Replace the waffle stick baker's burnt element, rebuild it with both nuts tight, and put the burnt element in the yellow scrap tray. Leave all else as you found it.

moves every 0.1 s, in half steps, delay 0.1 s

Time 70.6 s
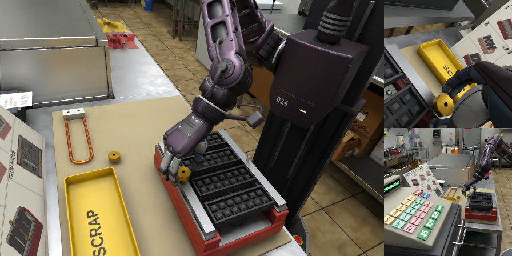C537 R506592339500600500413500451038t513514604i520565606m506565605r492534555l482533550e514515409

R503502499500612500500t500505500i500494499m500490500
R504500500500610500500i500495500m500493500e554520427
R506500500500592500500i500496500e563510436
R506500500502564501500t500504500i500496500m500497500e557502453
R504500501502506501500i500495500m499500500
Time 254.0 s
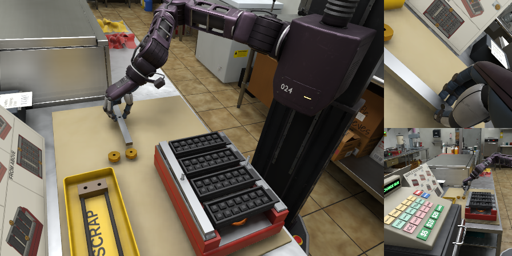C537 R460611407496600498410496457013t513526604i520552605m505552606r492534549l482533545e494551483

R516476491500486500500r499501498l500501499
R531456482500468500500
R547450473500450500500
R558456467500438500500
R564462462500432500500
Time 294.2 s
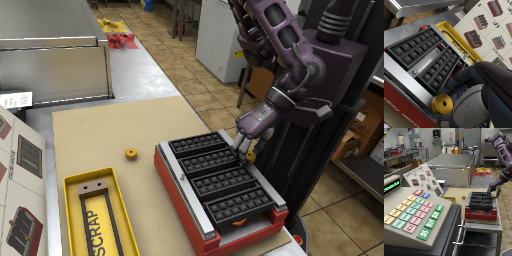C537 R542592356500600501408501461023t511521604i520557606m505556605r492534548l482534544e523510407

R501500498500614500500t506512497m500495498e569504449
R501500496500594500500t503506499i500496499m500498499r500501500e572494463
R503498497499560502500t499501500i500501500m500501500r501500500
R501498496499530502500t499498500i500503500m500503500e528498489
Rt500496500i500504500m500505500r500499500
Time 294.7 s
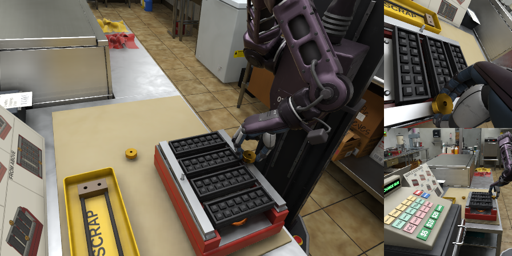C537 R542592355500600500406500535024t511521604i520558606m505557605r492535548l482535544e539509396

Rt501492500i500508500m500508500r500500501l500500501
Rt502493500i500506500r499500503l500499503
Rt501496500i500503500m500504500r500499503
R500500500500494500500m500501500r500500502
R500500500502458501500r500500502l501498503e465506512
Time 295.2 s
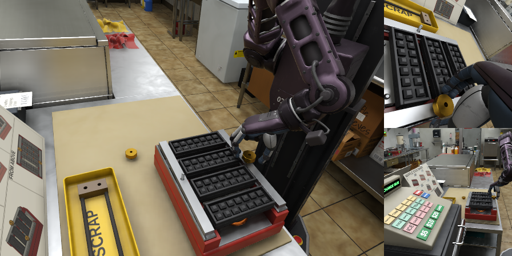C537 R542592355500600500407500537039t512513604i520565606m505565605r492534551l482534546e540509396

R499500502502418501500t500501500r500500502l501499503e428512526
R499500502500394500500e438494545
R502500501498388499500r500500502e459476557
R504498501498388499500l500500501
R504498501500390500500r500500502
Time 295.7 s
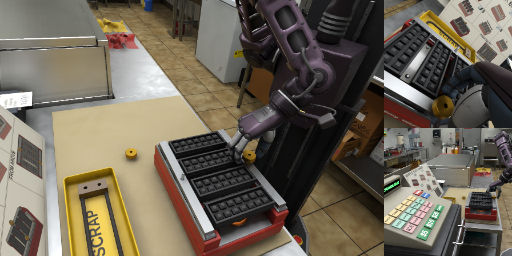C537 R542592355500600500407500462038t512514604i520565606m505565605r492534554l483533549e530508403

R499500502500390500500e398534565
R500500500500390500500
R500500500501390498500
R500500500501392498500e435536569
R500500500501402498500
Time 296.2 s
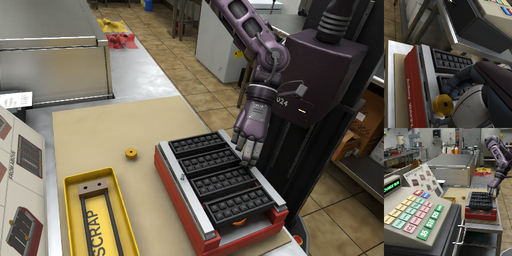C537 R542592356499600501488501401038t512514604i520565606m505565605r492534555l482533550e505517424

R500500500499414497500
R501500496498420499500e458548520
R501500496498422499500e438592510
R501500498500420500500e434622498
R500500500500414500500t500505500i500495500m500495500
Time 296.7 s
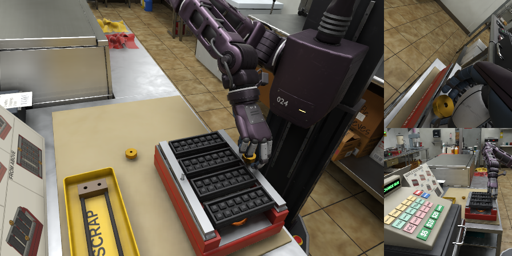C537 R542592355500600500550500413038t512514604i520565606m505565605r492534555l482533550e496527429

R500500500500402500500
R503500499500404500500i500494500m500495500
R504500500500430500500t500504500i500494500m500495500
R504500500500480500500t500504500m500495500
R502500501499546502500t500504500
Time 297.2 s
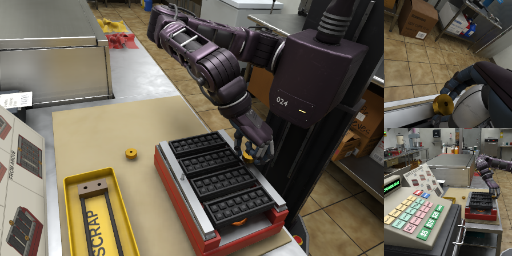C537 R541592355500600500594500465026t512519604i520558606m505558605r492534555l482533550e490549421

R502500501499588502500t501507499i500495499m500497499e500440549
R502498501500600500500t503526491i498485495m499488495r500500498l500501498e514412546
R502498501498594499500t505538481i497478491m499480490l500500498e533394530
R503498499498590499500t504532485i497481493m499482492r500500497l501500498
R502498501500586500500t503529488l501500498
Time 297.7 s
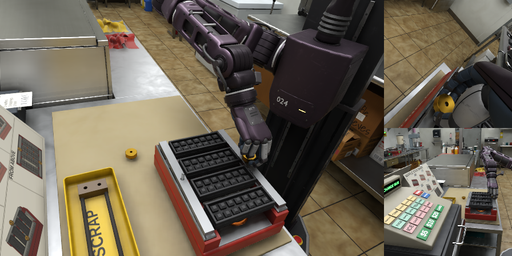C537 R542593356500600500542500409020t513524604i520556605m504557605r492534553l482533548e495529429

R501498498500588500500t502525490i498485495m500486494r500500498e527464480
R501498498500598500500t502520493i498487496m501488496r500500498l500500498
R501498498500610500500t501515495i499490497m501491497r500500498l500500498
R501498498499614502500t500510497i498492498m500493498r500500498
R501498498499616502500t499507498i499493498m500494498r500500498l500500498e588448422
